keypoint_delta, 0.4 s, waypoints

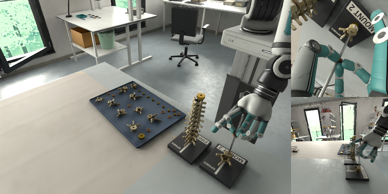R 293 478 432, -42 87 -27, 49 -3 -87, 9, tips 0 -13 132, 89 -29 145, 7 11 131, -7 10 129, -89 -29 145. Base. Camera 626, -1 59 81, 100 2 0

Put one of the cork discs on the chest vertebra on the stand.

R504558503496493485487494501t500504497i501500500m498498499r502500501l499500500 B500500500
